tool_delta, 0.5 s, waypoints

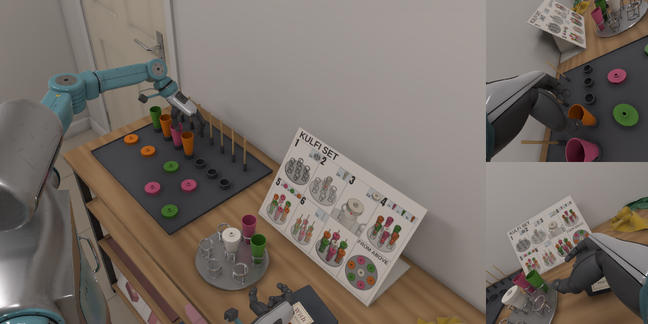R 63 940 606, -18 34 92, 98 0 19, 29, tips 15 16 124, 15 77 125, 6 43 74. L -179 954 1219, 0 100 -1, -95 0 33, 55, tips 15 -12 124, 21 -81 125, 4 -82 125. Base. Camera 1083, 0 67 74, 100 -1 0

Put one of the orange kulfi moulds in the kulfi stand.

R500500500500500500499t501501500i500500500m500500500 L496504504500499499501t500500500i500500500m500500500
